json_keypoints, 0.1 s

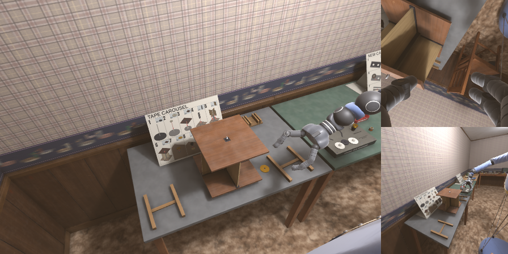R 579 -89 243, -11 82 -56, -89 -33 -31, 94, tips 0 -60 177, 15 57 178, -15 56 178. Base. Camera 30 354 1017, 73 -6 -68, -16 -98 -8
{"arm": {"points": [592.2, -188.1, 309.7, 629.4, -70.5, 260.5, 528.0, -108.4, 225.0], "thumb": [0.0, -59.9, 176.7], "index": [15.2, 56.5, 178.0], "middle": [-15.2, 56.3, 177.8]}, "base": [0.0, 0.0, 0.000]}

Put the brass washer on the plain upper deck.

{"arm": {"points": [598.9, -180.5, 297.9, 629.3, -74.4, 227.3, 534.0, -113.4, 206.0], "thumb": [0.0, -55.7, 176.7], "index": [15.2, 52.1, 178.0], "middle": [-15.2, 51.9, 177.8]}, "base": [0.2, 0.1, 0.000]}
